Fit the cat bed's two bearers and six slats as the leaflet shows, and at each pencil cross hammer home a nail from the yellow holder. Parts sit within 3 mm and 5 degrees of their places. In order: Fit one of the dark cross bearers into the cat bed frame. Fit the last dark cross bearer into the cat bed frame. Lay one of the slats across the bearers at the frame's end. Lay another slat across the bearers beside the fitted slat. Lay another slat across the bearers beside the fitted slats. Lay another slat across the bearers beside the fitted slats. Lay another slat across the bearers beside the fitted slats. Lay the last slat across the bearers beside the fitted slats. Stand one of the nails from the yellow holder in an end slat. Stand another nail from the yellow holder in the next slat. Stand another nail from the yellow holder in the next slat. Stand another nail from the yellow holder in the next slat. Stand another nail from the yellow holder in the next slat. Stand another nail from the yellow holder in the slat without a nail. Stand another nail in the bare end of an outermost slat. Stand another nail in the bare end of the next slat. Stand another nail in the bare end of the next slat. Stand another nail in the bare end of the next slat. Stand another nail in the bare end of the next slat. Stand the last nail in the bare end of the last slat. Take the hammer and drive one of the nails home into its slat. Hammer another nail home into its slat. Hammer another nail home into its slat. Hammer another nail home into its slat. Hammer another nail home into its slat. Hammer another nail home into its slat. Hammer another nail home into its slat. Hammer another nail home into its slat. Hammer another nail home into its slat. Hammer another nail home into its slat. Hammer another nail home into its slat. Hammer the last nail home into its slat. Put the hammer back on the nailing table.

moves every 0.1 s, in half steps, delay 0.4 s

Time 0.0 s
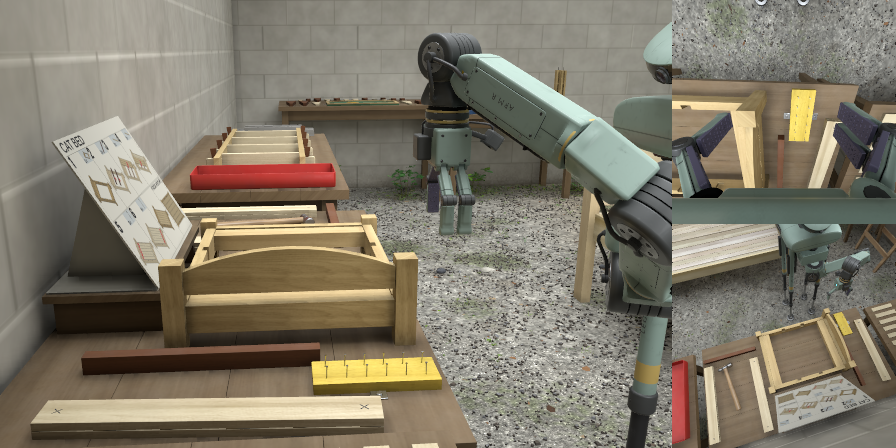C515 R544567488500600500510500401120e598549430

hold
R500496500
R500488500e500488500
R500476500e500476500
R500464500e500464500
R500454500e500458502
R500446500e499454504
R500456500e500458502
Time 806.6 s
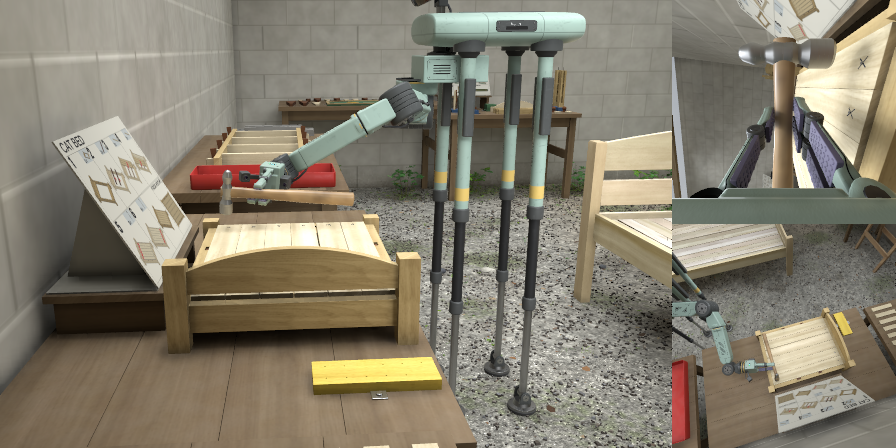C515 R460575613486502401483598504023e550535686

R486622522507500459500
R484572512501502484500
R517372480491500543500
R516438490504500513500
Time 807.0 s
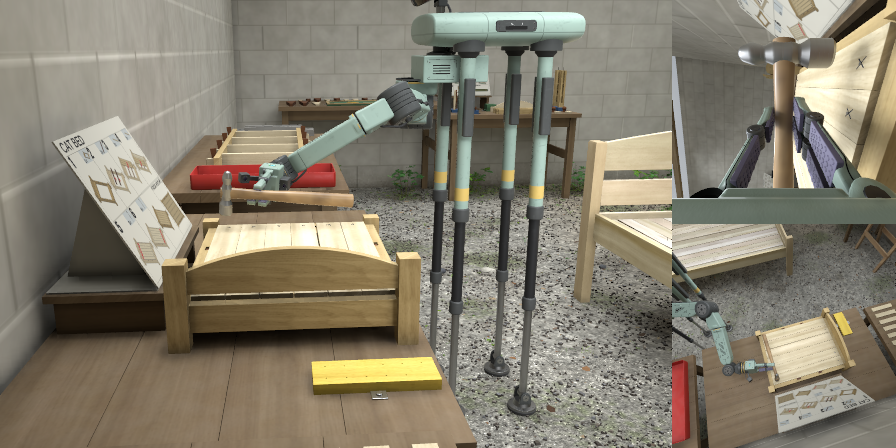C515 R460576614486502401483599504023e549535686

R485622520507500459500
R482574511501502484500
R517356480491500545500
R521368493500500524500
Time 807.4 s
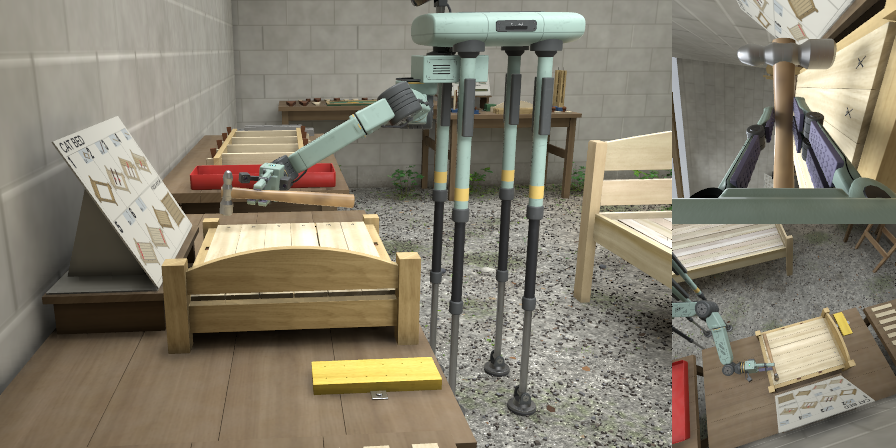C515 R460576614486502401483599504023e549535686

R488522524505500470500
R467612531505502458500
R486570514501500482500
R506516503
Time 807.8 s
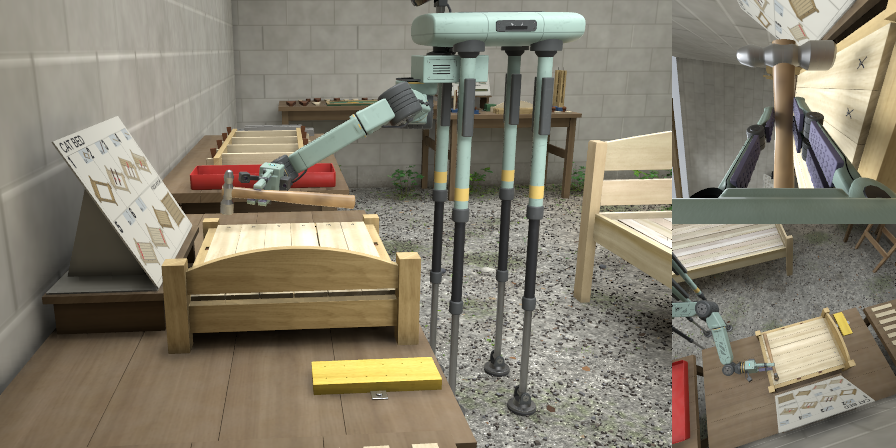C515 R460575614486501401483598504022e550535686

R504504501500500500500
hold
hold
hold
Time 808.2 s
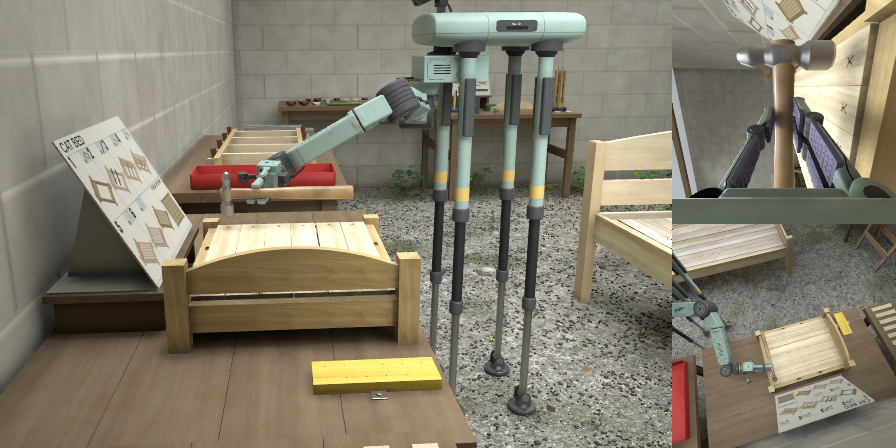C515 R457583617486506401499600506022e545536687

hold
R500482500
R501464504502500502500
R511448518510496504500e515452506
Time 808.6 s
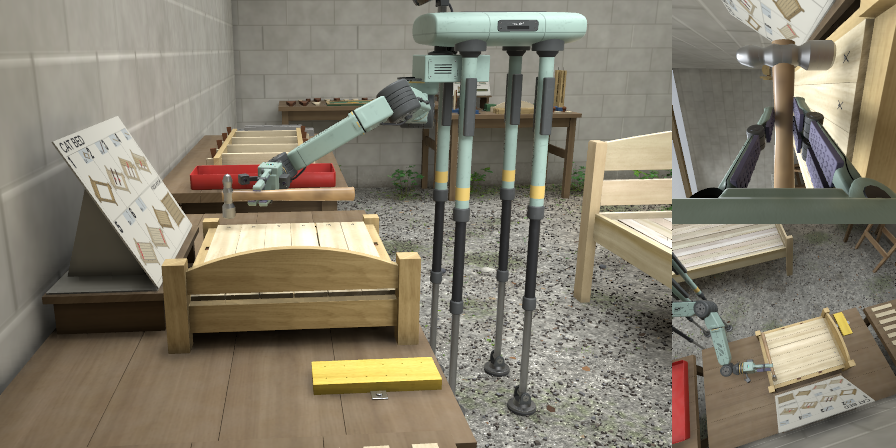C515 R458584617486507401499600507022e545537687

R521446536519490505500e521446507
R533454558533482509500
R543466576544478513500
R545478584550476514500
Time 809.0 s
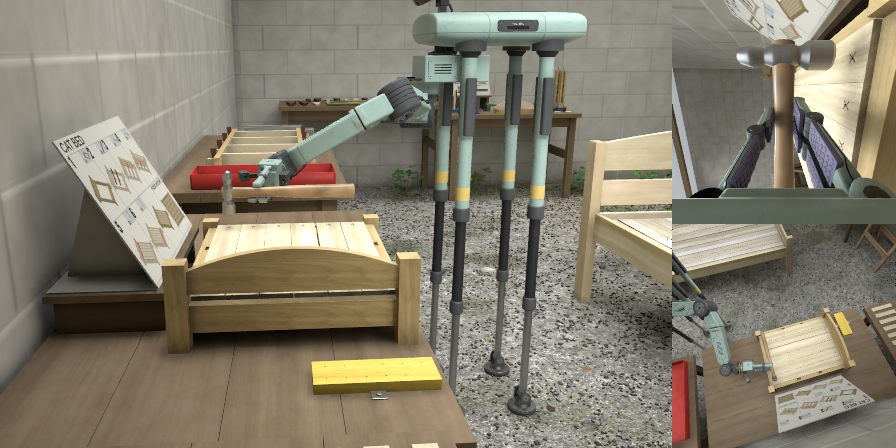C515 R458581618486507401499600507022e546534687

R545482588550474514500
R537490585548472516500
R528494577544470519500
R520500568541466523500
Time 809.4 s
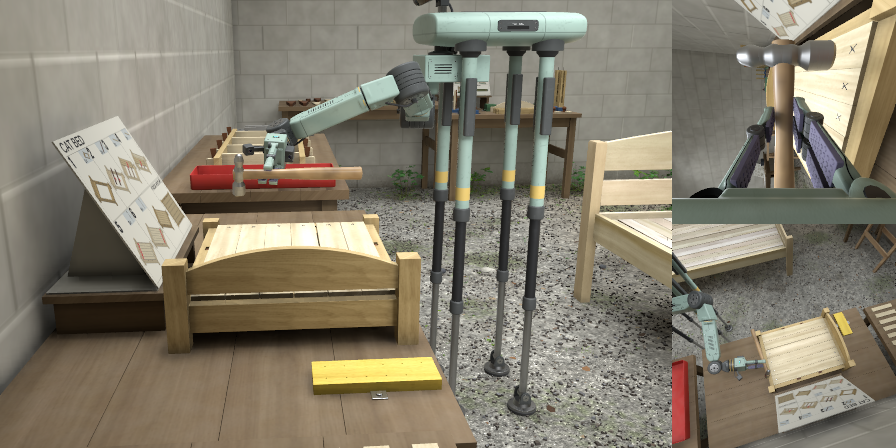C515 R464572629496528404492595529022e552524689

R514502563538462526500e499514496
R511506560536462528500e497516495
R508506562534462530500
R506510562534462528500e505520493
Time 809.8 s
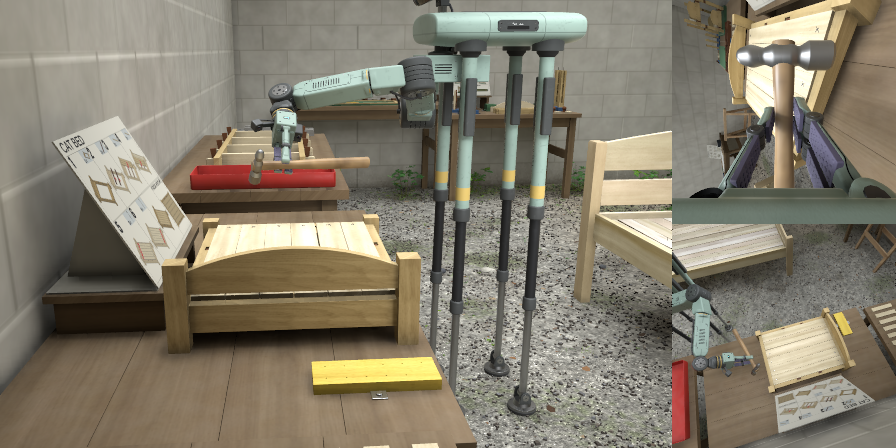C515 R472570645507559419474579555022e557521689

R504512561536462528500e509502497
R501512559536462528500e515506496
R499512555534462528500e513516494
R496518552534460528500e519510495
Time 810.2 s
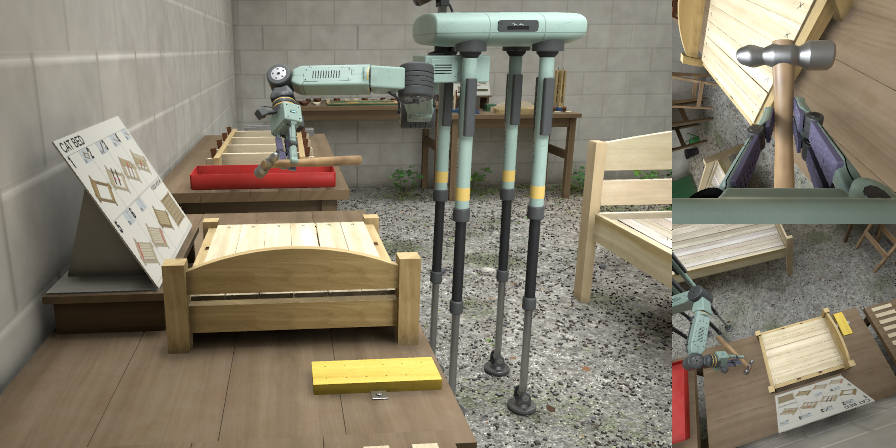C515 R474571658512579440445555562022e557525688

R492518549530458527500e519504497
R491516541521452520500e507508497
R492516535512446514500e492508499
R489518531507444509500e484506499
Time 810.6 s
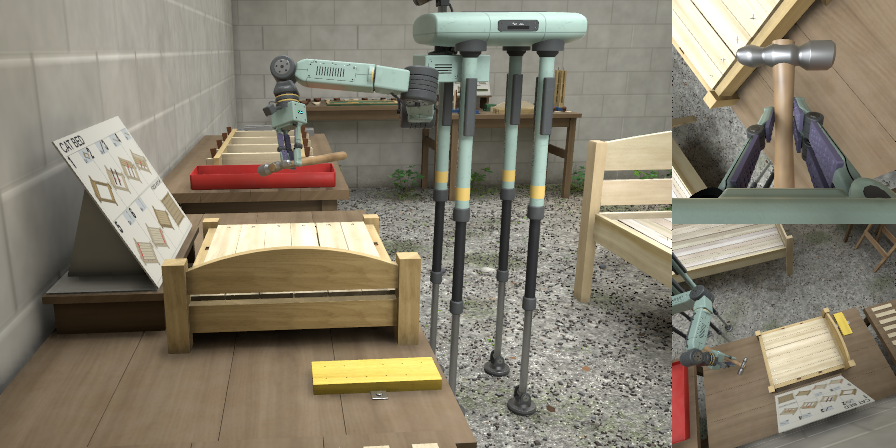C515 R475573670508593465421528554022e559527687

R489518529507444507500e486508500
R488518526507444507500e484508499
R488518524507444507500e484510499
R486518524505444507500e486510500
